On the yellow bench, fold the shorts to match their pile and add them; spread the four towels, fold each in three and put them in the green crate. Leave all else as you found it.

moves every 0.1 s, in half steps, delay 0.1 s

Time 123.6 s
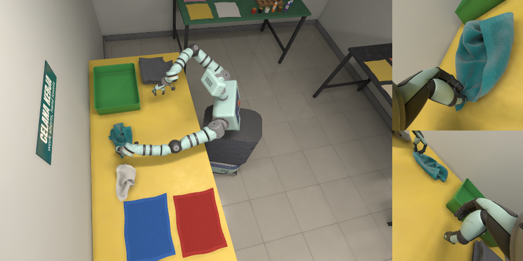C560 R461844516500600500401500483040t513513604i518566606m503566605e520798586 L404881410500600501593501464007t512472605i518449606m503455606e497846411

Lt501491497i500505498m500504498
Lt503474489i499516493m501509494
Lt506460478i498525487m502513491
Lt507456471i498528484m502516490
Lt507458472
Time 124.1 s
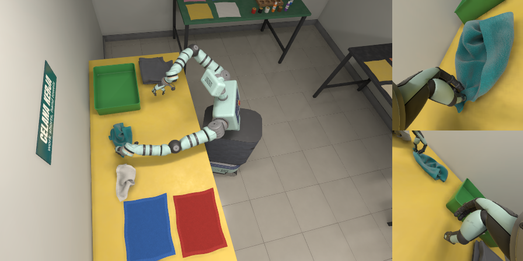C560 R461845516500600500401500483040t513513604i518566606m503566605e520798586 L404881410500600501593501464001t512469604i518454605m502457606e497846411

hold
Li498526484
hold
Lt507459472
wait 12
L509486503501500504500
L511468504501498506500
L515448506501498508500
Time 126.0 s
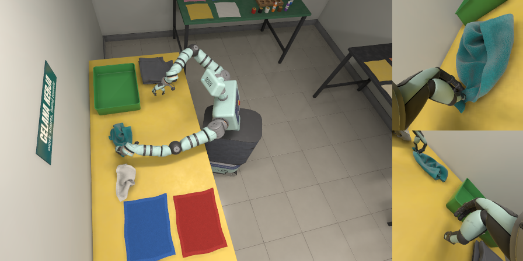C560 R461845516500600500401500483040t513513604i518566606m503566605e520798586 L404879410498600501593502464000t512468604i518454605m503457606e497847410

L520430511504498510500
L522424512503498508500t507459472
L522426512503498508500
L523428514504498510500m502517489
L524430512504496511500
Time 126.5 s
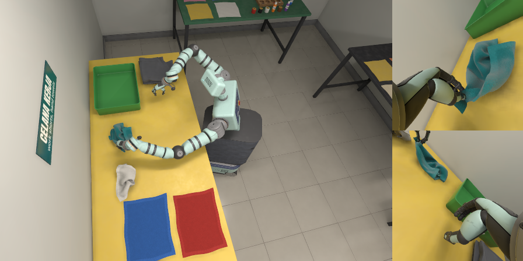C560 R461844516500600500401500483040t513513604i518566606m503566605e521798586 L408861413490599503594511466000t512467604i518454605m503457606e502845401

L530430511504496513500
L535432512504498513500
L535432514506498513500
L535434514506498511500
L537436516504498510500
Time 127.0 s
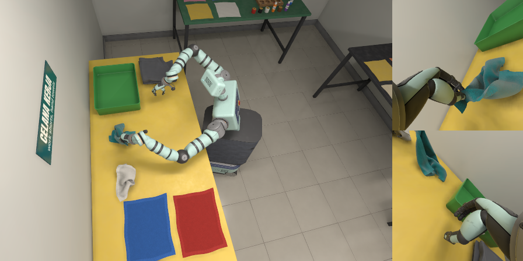C560 R461844516500600500401500483040t513513604i518566606m503566605e521798586 L416843416477597507592524470000t512467604i518453605m503456606e509842393

L539436516504498510500
L541436513504498511500
L541436513504498511500
L541436515504498510500
L541438515504500510500
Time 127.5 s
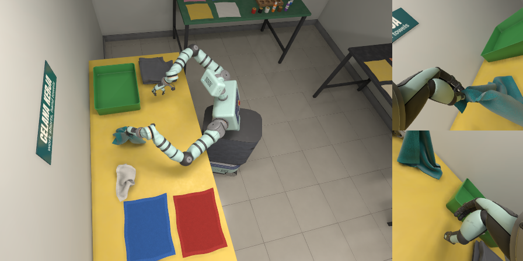C560 R461844516500600500401500483040t513513604i518566606m503566605e521798586 L426825420467594509590534473000t512467604i518454605m503456606e514837387

L543438517504500511500
L545438517504498511500
L545440517504498510500
L545442517504498510500
L547442516504498510500
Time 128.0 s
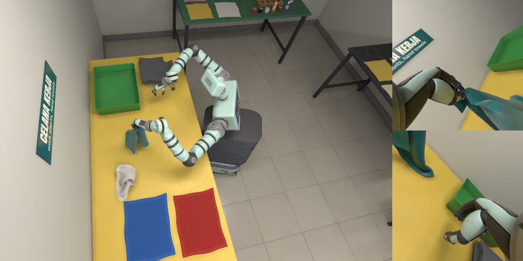C560 R461845516500600500401500483040t513513604i518566606m503566605e521798586 L437809425457590511586544476000t512467604i518454605m503456606e520831383

L549442516504500510500
L551444516504500511500
L552446518504500511500
L552448518502500510500
L554448517502498510500
